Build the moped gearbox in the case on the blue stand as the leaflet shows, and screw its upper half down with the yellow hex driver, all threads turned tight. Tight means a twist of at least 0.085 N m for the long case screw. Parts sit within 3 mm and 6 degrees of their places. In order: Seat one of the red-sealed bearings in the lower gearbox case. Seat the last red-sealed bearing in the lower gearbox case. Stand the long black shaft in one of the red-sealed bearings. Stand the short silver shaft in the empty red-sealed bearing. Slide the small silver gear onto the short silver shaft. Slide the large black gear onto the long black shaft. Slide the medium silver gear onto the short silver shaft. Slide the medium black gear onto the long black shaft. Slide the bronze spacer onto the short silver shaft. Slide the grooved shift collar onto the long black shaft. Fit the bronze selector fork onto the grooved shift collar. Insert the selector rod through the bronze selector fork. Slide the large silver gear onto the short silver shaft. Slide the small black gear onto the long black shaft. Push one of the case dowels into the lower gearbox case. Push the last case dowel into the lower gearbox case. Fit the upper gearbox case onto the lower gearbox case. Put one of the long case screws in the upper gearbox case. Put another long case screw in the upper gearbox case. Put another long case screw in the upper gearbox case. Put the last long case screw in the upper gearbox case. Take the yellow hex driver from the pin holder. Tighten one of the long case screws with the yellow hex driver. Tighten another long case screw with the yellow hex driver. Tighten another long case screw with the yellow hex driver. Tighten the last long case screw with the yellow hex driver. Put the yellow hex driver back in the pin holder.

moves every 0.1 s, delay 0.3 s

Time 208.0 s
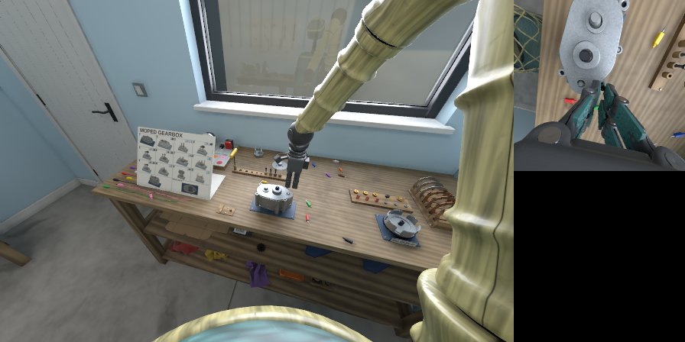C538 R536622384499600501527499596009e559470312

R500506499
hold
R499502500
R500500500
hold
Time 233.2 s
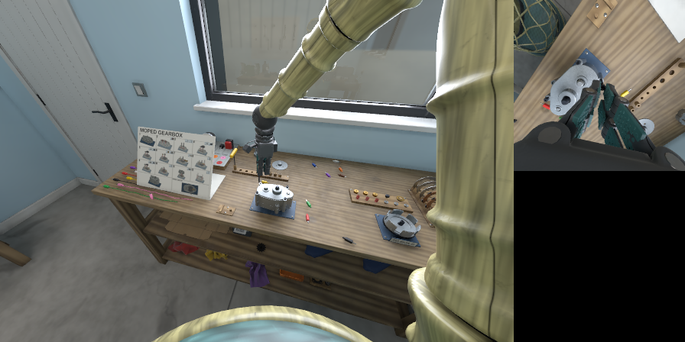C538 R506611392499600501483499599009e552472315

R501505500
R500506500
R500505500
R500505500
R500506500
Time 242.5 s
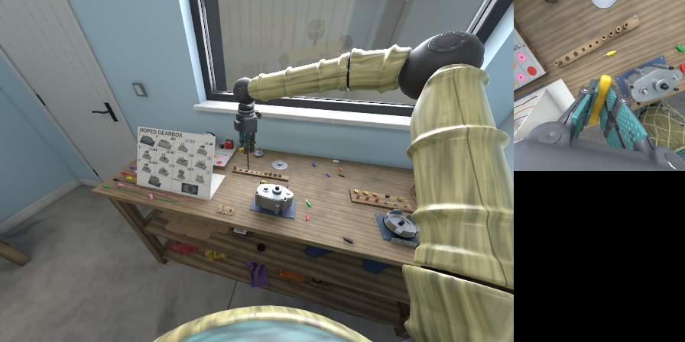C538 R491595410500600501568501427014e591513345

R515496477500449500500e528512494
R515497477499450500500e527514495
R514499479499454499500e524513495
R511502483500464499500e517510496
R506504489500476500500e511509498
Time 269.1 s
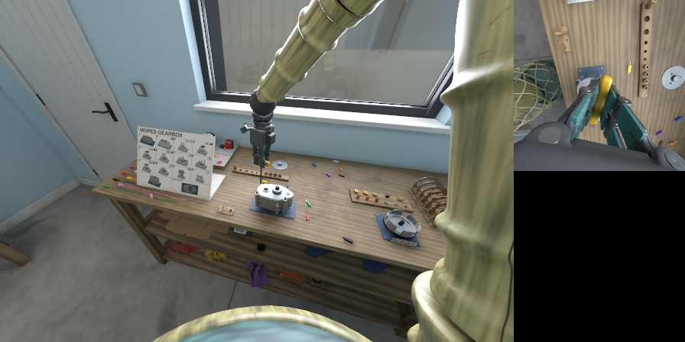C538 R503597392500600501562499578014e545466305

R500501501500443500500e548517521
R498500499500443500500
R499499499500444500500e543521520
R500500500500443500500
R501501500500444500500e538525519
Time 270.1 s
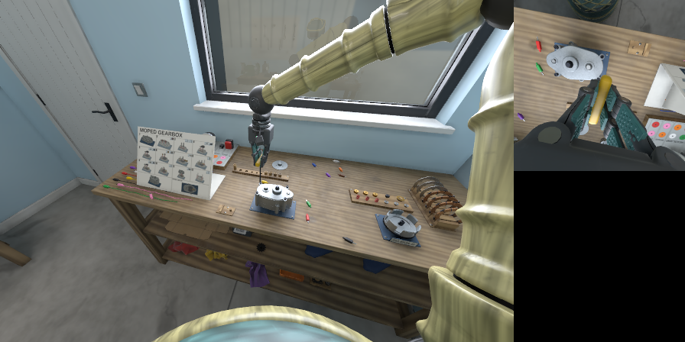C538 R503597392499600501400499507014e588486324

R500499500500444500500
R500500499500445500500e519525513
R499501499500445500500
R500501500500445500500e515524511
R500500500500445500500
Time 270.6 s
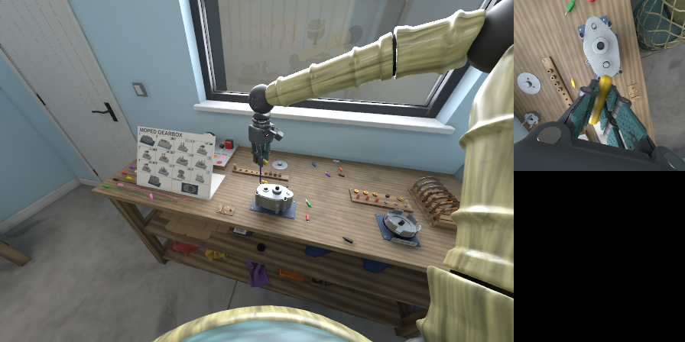C538 R503597392499600501437500423014e600500332

R500500500501445500500e512522509
R499500500501446500500
R500500500500446499500e509521509
R500500500500447499500
R500501500500448500500e508519507
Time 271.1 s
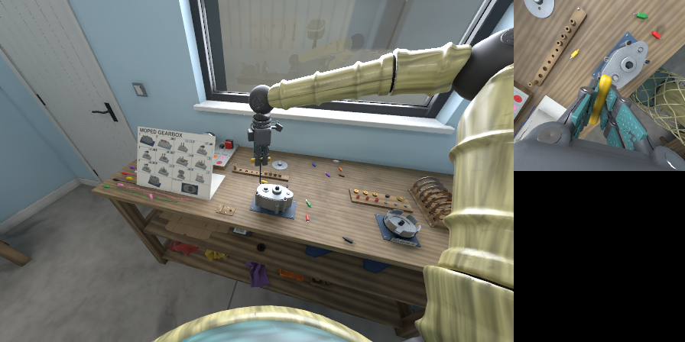C538 R503597392499600501533501406014e607512337

R500500500500449500500
R500500499500455500500e505515505
R500501499500468500500
R500502500500483500500
R500503500500494500500
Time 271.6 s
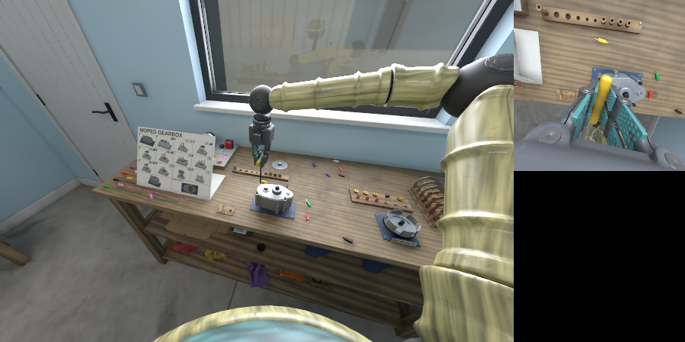C538 R503597392499600500598501478014e611521340

R499504500
R499503500500500500500
hold
hold
R500501500500522500500e500496498
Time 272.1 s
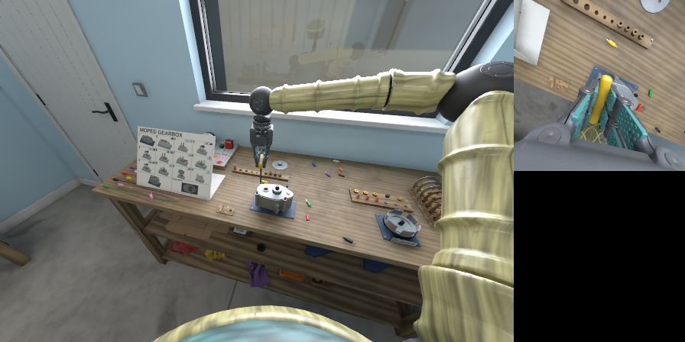C538 R503598392499600500599501488014e611523341

R501501499500545500500
R501501499500553500500e496484494
R500501500500554500500
R500501500499554500500e491482494
R499501500499553500500e491483494
R499501500500554499500e490481493
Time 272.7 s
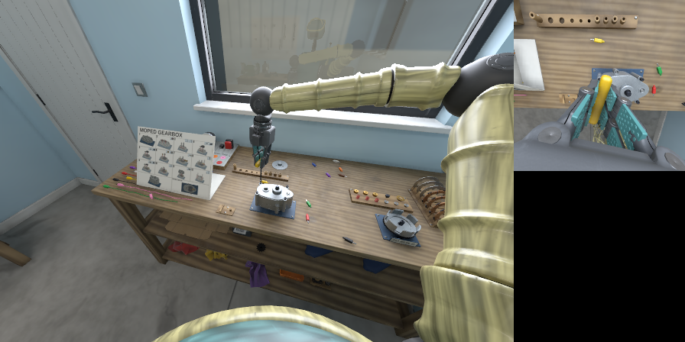C538 R504599392498600501565502424014e610517339

R500501500500554500500
R500501500500553500500e489480491
R500501500500553500500
R500501501500555499500e485477491
R499501500500555499500
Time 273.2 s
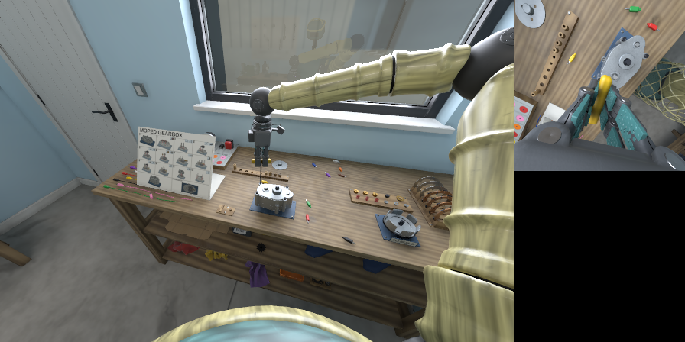C538 R504598392498600500471500404014e605507334

R500501501500556499500e480475489
R500501500500556499500
R500502500500557499500e476474487
R500502500500557499500
R500502500500551499500e472476486
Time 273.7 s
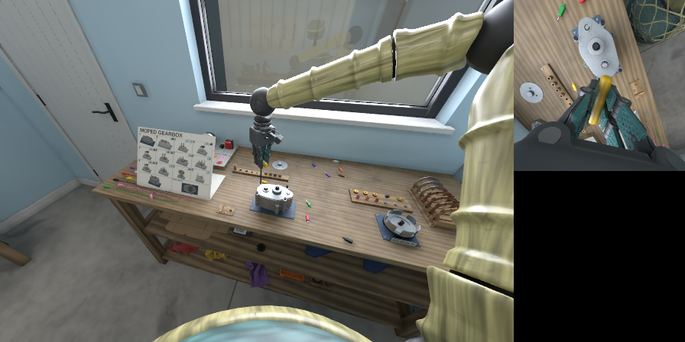C538 R504599392498600500403498477014e595494329

R500502500500543499500
R500502500500537499500e476482490
R500502501500536499500
R500502501500531499500e478486491
R499500500500491500500
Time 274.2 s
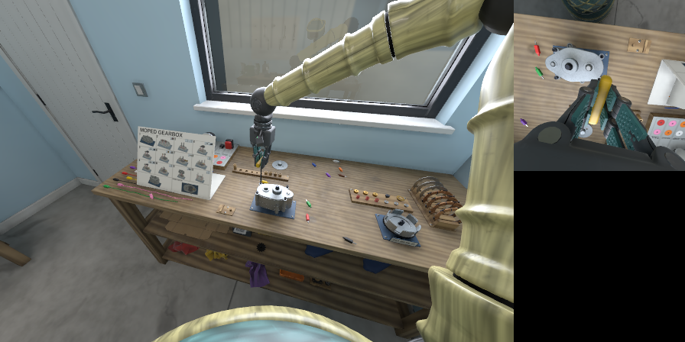C538 R504598392498600500421498562014e583482322

R500500500
hold
hold
hold
R498500499501506498500
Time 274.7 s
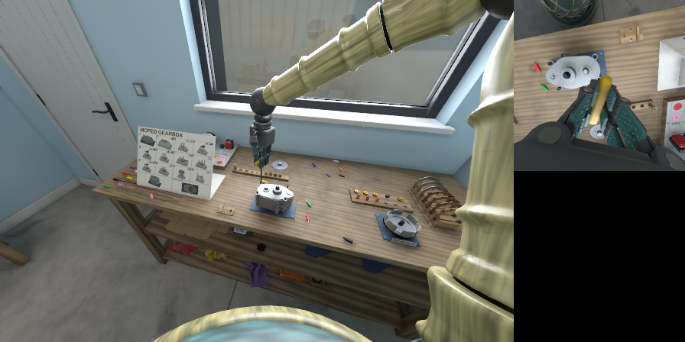C538 R503598392498600500426498567014e582481321

R497501499501513499500e486492495
R498501499501516499500
R498501500501515499500
R499501500500509500500e495497499
hold
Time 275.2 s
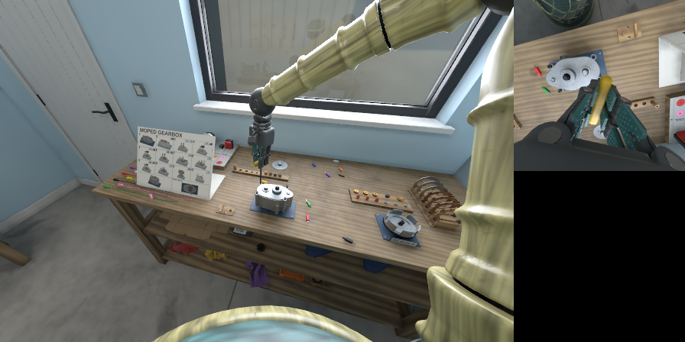C538 R503598392499600501435499576014e577478319

hold
hold
R498496500500497500500
R498490500500489501500
R499482499500471501500e527510503
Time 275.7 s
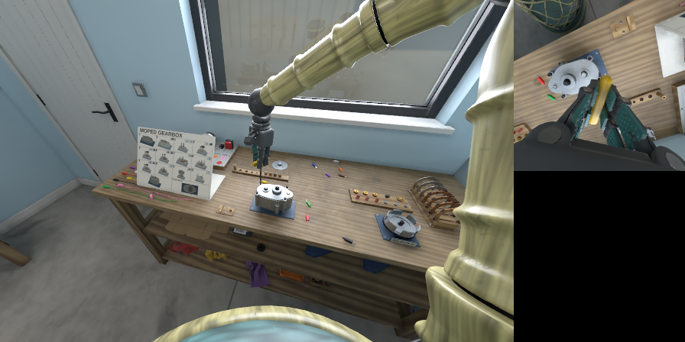C538 R503599391500600501443499582014e576478319

R502480497500454501500e538518507
R505484496500446500500e539521509
R507488494500444500500e538522509
R508491491500445500500e536523507
R510491490500445500500e534524506
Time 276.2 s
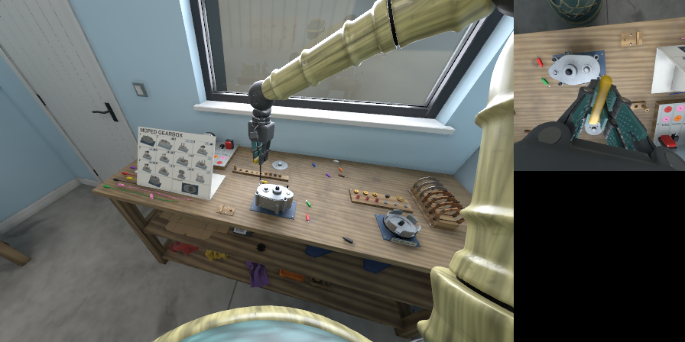C538 R503591391499600501410498543014e589484321

R512492489500444499500e533524505
R513494487500445499500e532523503
R514496486500445500500e531524502
R515497485500445500500e530524500
R515499485500445499500e528524500
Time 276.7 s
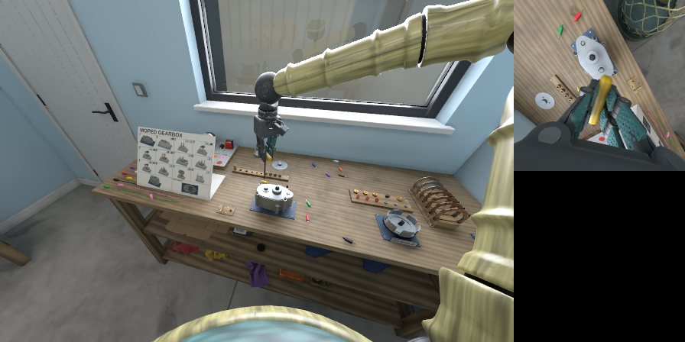C538 R509587385499600501418499443014e608496323

R515500485500444499500e526524500
R515502485500445499500e525523499
R515504485500444500500e524524499
R514505486500445500500e522524499
R513506488500447499500e519522499
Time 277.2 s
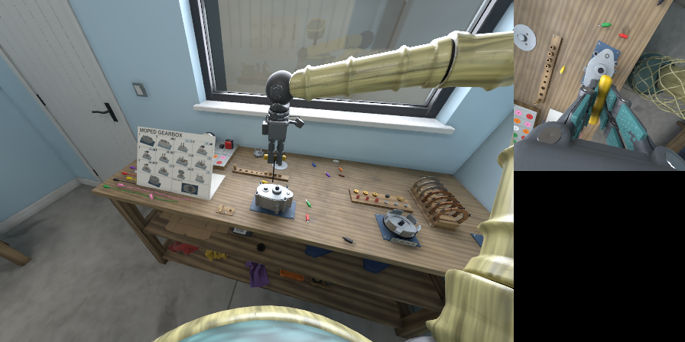C538 R517586377499600500508500400014e624509323

R511508489500447499500e516521500
R509509490500447500500e514521500
R508510491500447499500e512520501
R507510493500447499500e510519502
R504511496500448500500e508518503
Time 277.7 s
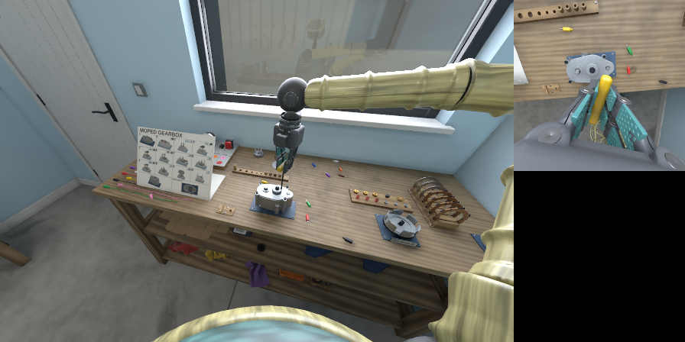C538 R525590370499600500593501464014e635522322

R502512497500448500500e506518504
R501509499500458499500e504514504
R501505500500473499500
R500502500500486500500
R499501499
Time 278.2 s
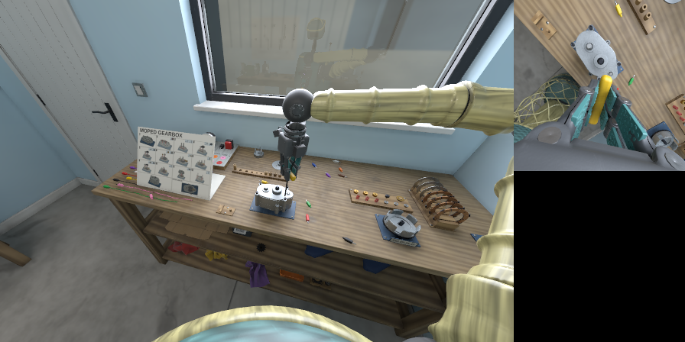C538 R527596368500600501587500549014e639531324

R499502499
R499505500
hold
R500504500
hold
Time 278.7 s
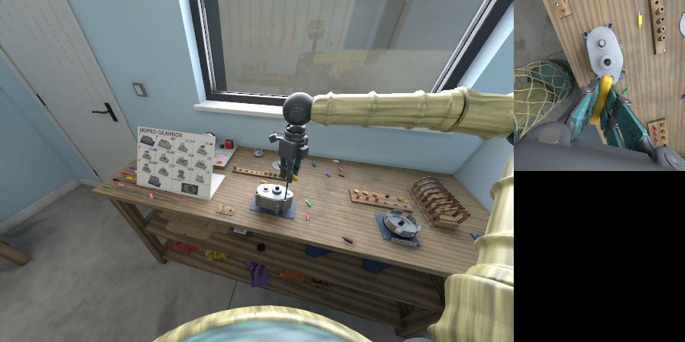C538 R527597368500600501577500564014e639532324

hold
R500501500500500500500
R500499500
R501499500
R501500499500500500500
R500502499
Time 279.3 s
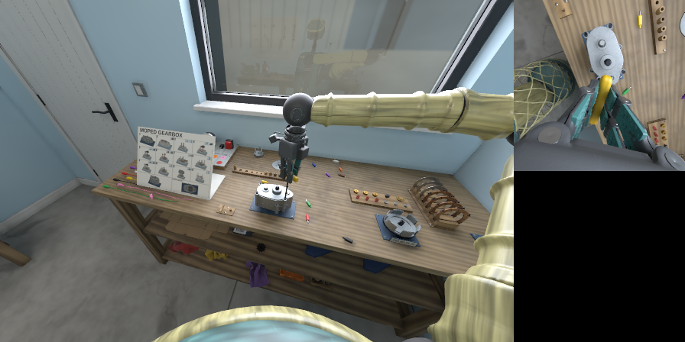C538 R527597368499600501577500564014e639532324

R500505500
R500505500
hold
hold
R500502501
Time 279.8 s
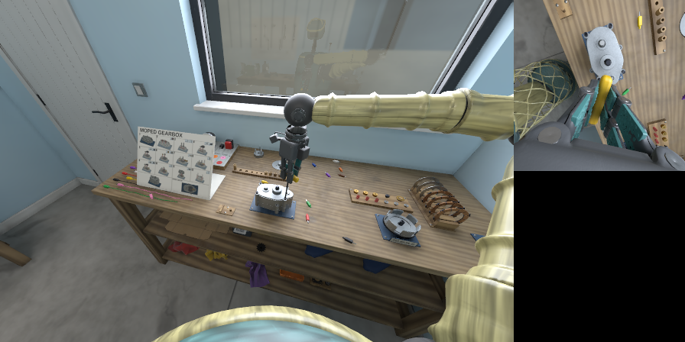C538 R528597368499600501577500564014e640532323

R499499501
R499499501
R499500501
R499502501
R499505501
R500505501
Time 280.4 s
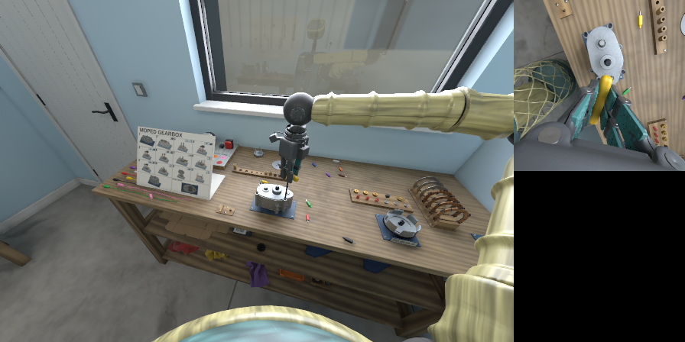C538 R527597368499600500577501564014e639532324

hold
hold
R500502500
R501500499
R501499498
R501500498500500500500
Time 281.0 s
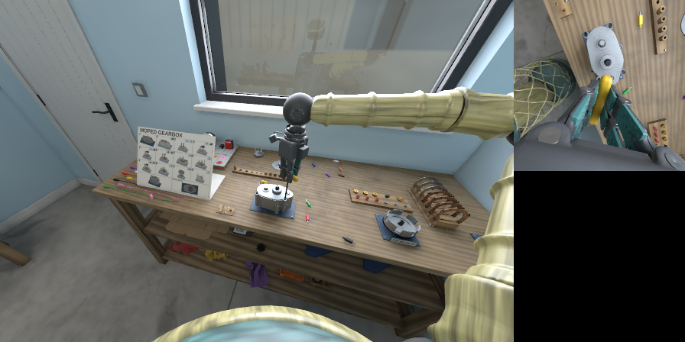C538 R527597368499600500577501564014e639532324

R500503499
R500506499
hold
hold
hold
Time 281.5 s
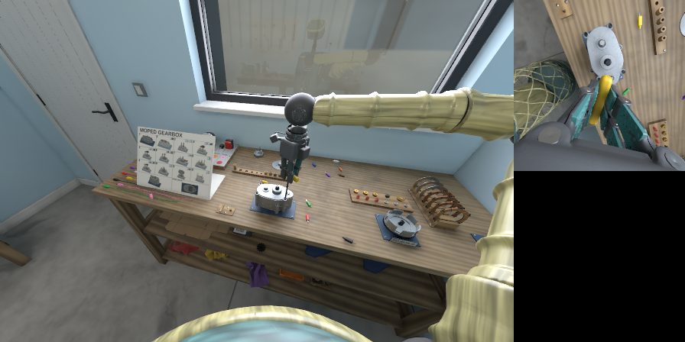C538 R528597368498600501577501564014e640532323

R499502501
R498500502
R498499502e499502503
R499500501
R499503501
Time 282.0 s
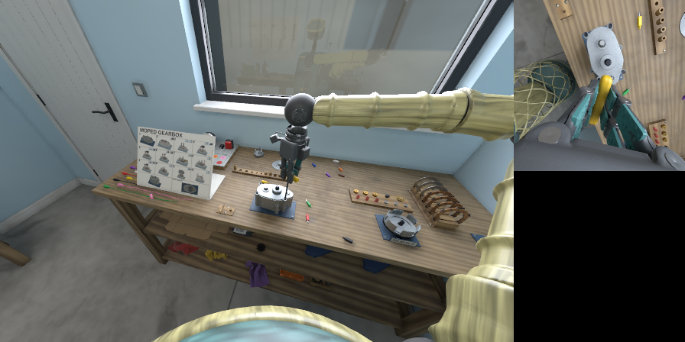C538 R527597368499600500577501564014e639531323

R500506501
hold
hold
R500503500
R501501498
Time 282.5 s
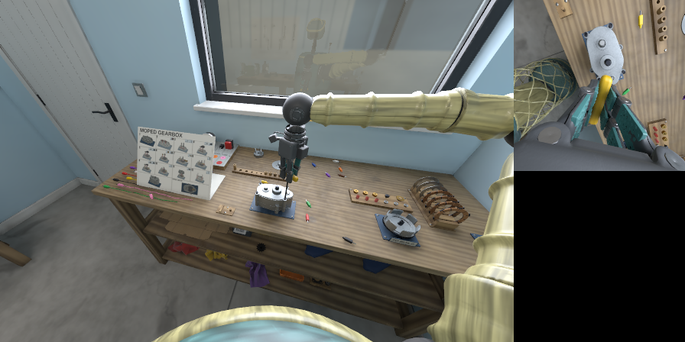C538 R527597368499600499577501564014e639532324

R501500498
R501501499
R501503499
R501505499
R501506499
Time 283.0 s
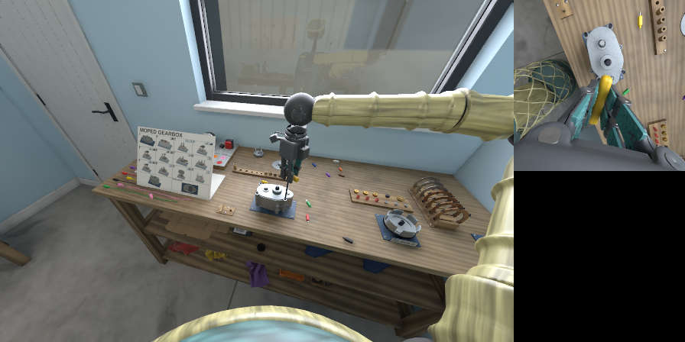C538 R528597368498600501577501564014e640532323

hold
R500506500499500499500
hold
hold
R500503500
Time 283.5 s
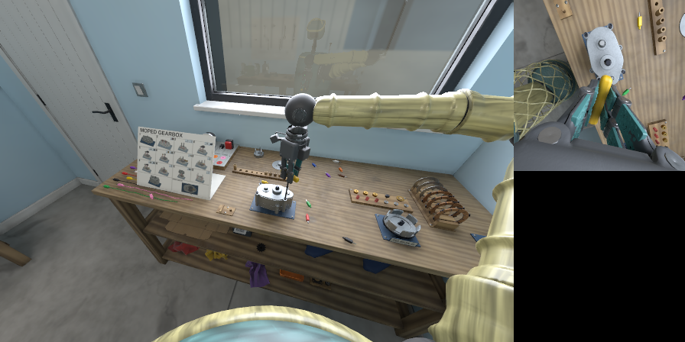C538 R528597368498600501577501564014e640533323

R499501500
R499500499
R499501498
R500503498
R500505499
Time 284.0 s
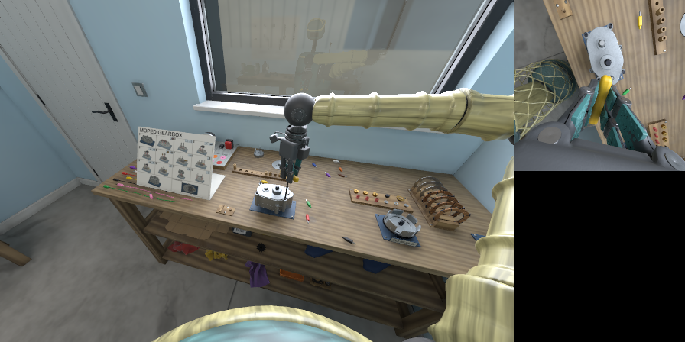C538 R528597368499600501577501564014e640532323

R500506499
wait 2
R500503501
R500501502
R501500502
R501501501
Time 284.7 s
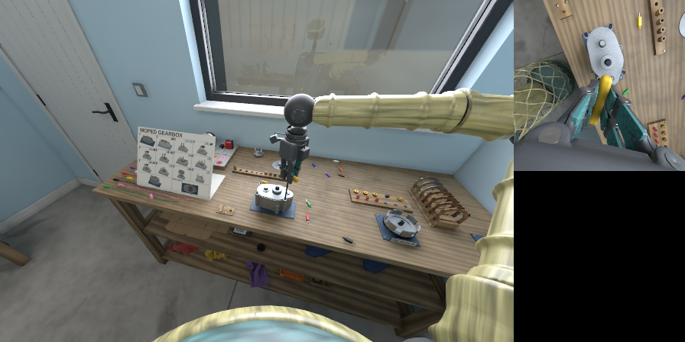C538 R528597367499600502577500564014e640532323

R501503501
R500505501
R500506501
hold
hold
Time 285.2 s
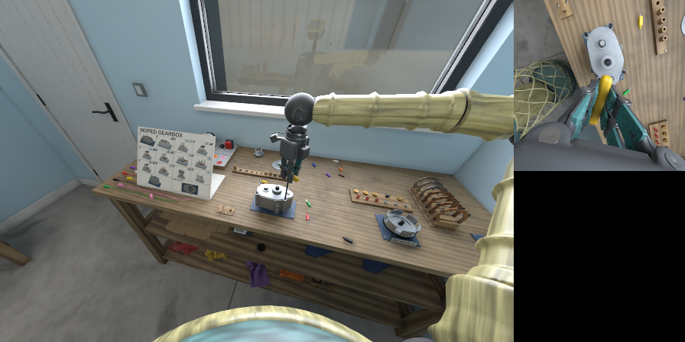C538 R528597368498600500577502564014e640532323

R499503500
R498501501
R498500501
R498501501e500503502
R499503501
R499505501
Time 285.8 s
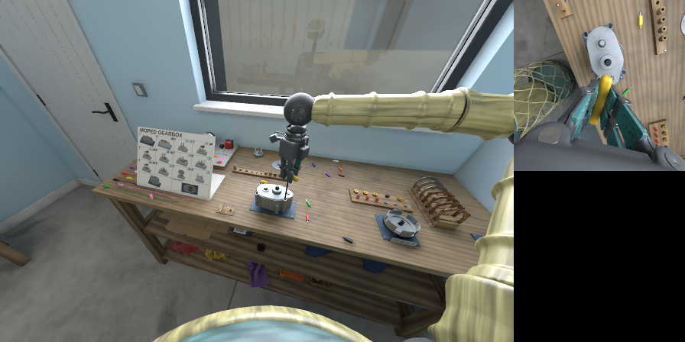C538 R527597368499600500577501564014e639531324

R499506501
hold
hold
R501503500
R502501499
R502500499
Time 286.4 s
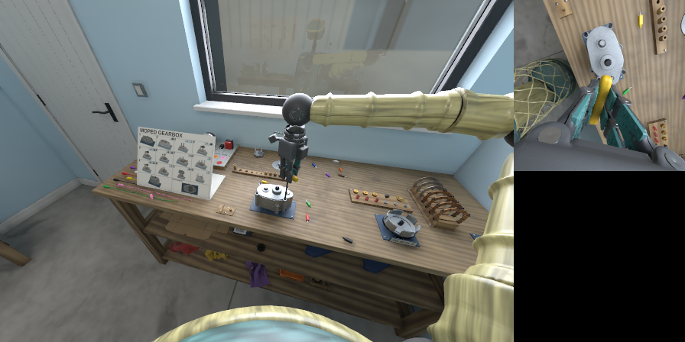C538 R527597368500600500577500564014e639532325

R501501499
R501503499
R500505500
R501506500
hold
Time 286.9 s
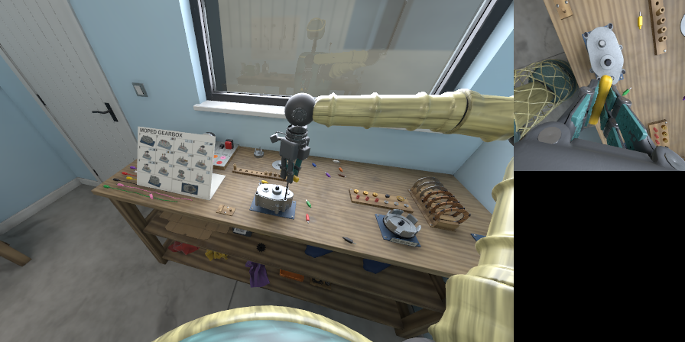C538 R528597368498600501577501564014e641533323

hold
hold
R499503501
R499500502
R499500502
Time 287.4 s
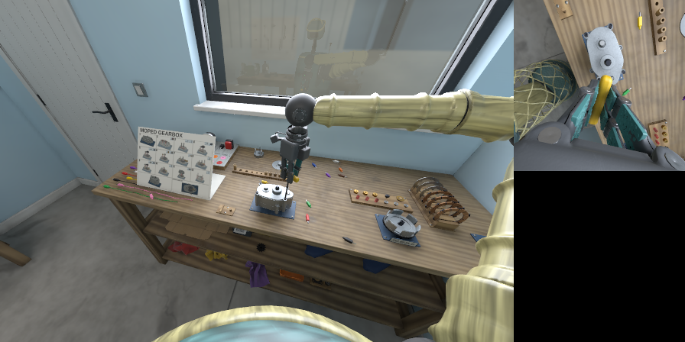C538 R528597368498600501577501564014e641533323

R499501502
R500503501
R500505501
R500506501
hold
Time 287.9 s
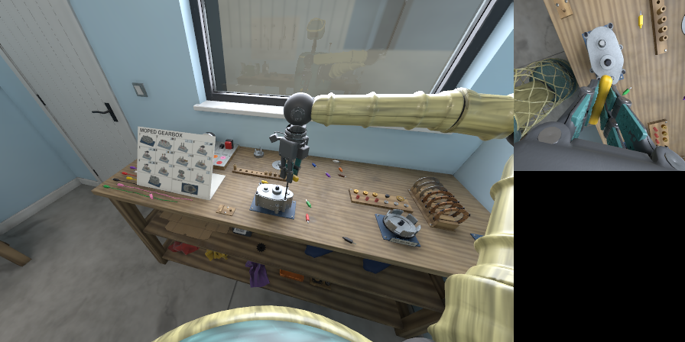C538 R528597368498600499577502564014e640532324

hold
R500503500
R500501498
R500500497
R500501497
R500503498
R500505499
R500506499
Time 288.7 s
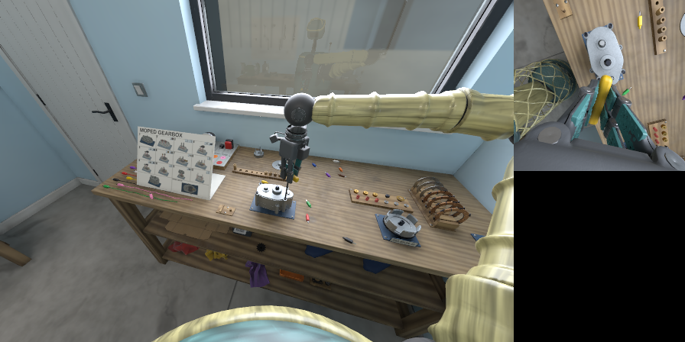C538 R528597367498600501577500564014e640532323

hold
hold
R500503501
R500500502
R501500502e498503503
R501501501
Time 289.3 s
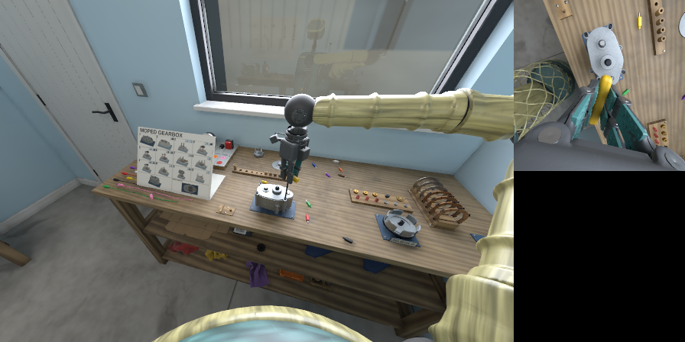C538 R528597368498600501577500564014e640532323

R501503500
R501505500
R501506501
hold
hold
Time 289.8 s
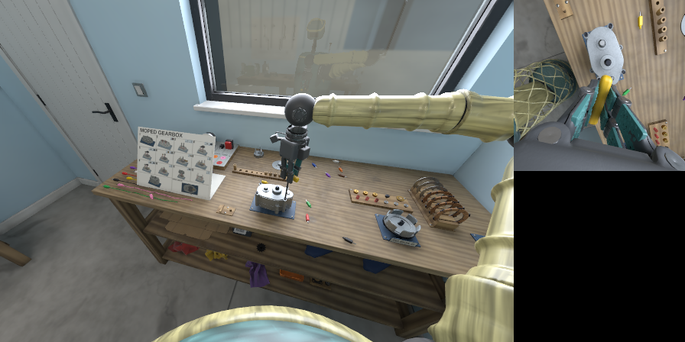C538 R528597368498600500577501564014e641533323

R500506500
R500505500
R499503500
R498500500
R497500501
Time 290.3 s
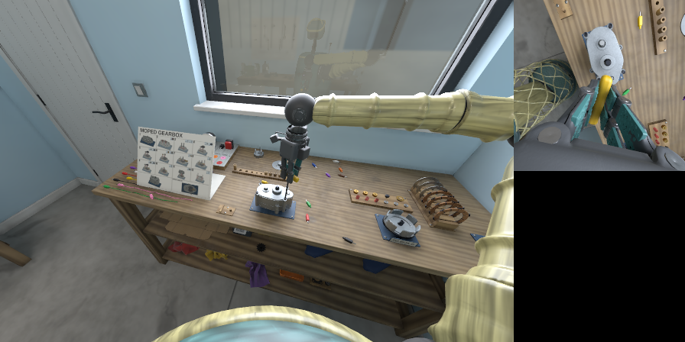C538 R528597368498600500577501564014e640533323

R497501501
R498503500
R499505500
R499506500
hold
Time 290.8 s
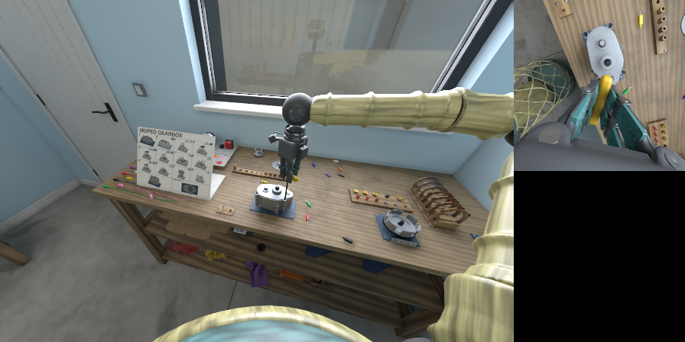C538 R527597368500600500577500564014e639532324

R499506501
hold
R499505501
R500503500
R500500499
R500500498
R500501498
R499503498
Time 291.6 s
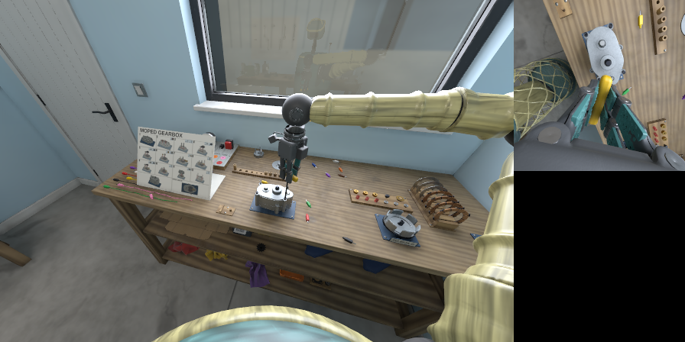C538 R527597368499600500577500564014e639532324

R499505499
hold
R500506500
hold
hold
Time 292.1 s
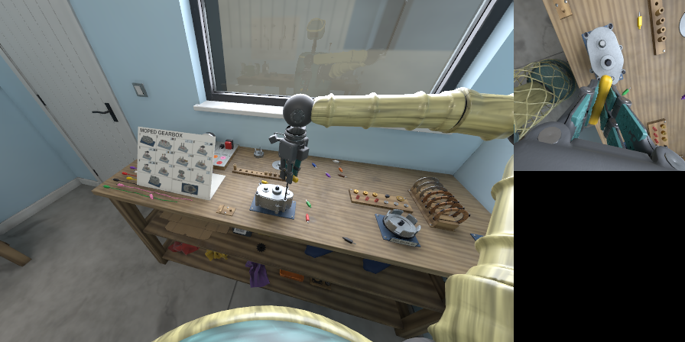C538 R527597368499600502577500564014e640532324

R499503501
R499500502
R499500503
R499501502
R499503501501501500500
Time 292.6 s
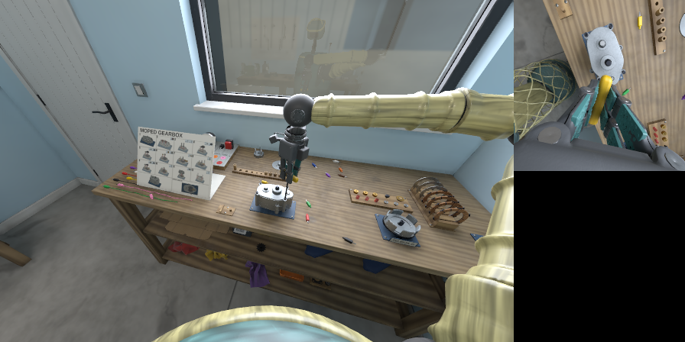C538 R527597368499600500577501564014e639532324

R499505501
R499506501
hold
hold
R500503500e503506500
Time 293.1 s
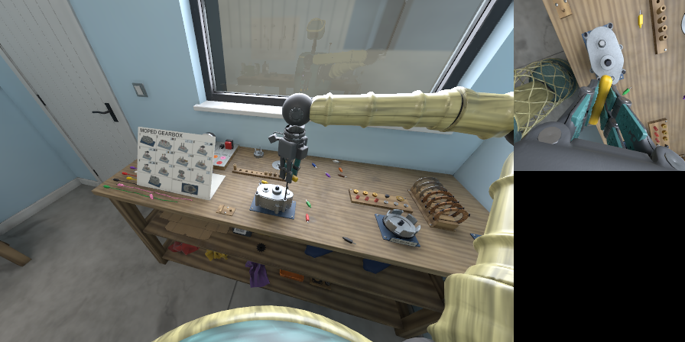C538 R527597368500600499577501564014e639531325

R501501499
R502500498
R503500498
R502500498
R501501499
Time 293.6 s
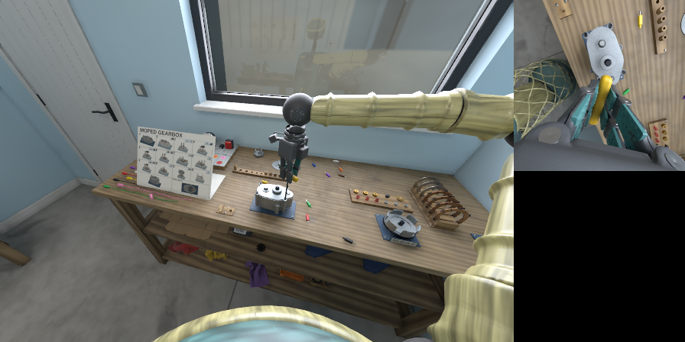C538 R527597368499600500577501564014e640533323

R501503499
R501506499
hold
hold
hold
R500503501
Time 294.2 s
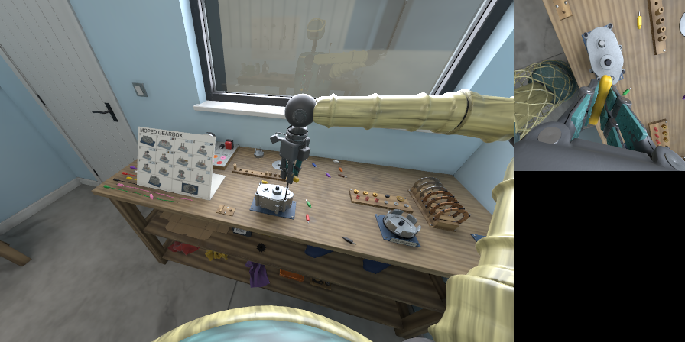C538 R528597368498600502577501564014e641533323

R499500502
R499500503
R500501502
R500503501
R500505501
R500506501
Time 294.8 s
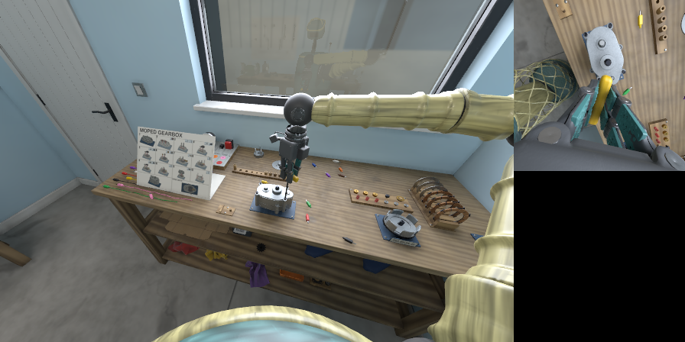C538 R528597368499600499577502564014e640532324

hold
hold
R500503499
R500501498
R500500497
R500501497
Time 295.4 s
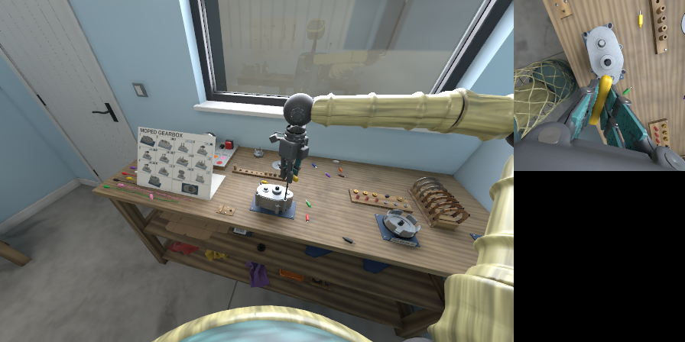C538 R528597368499600500577501563014e640532324

R500503498
R500505499
R500506499
hold
hold
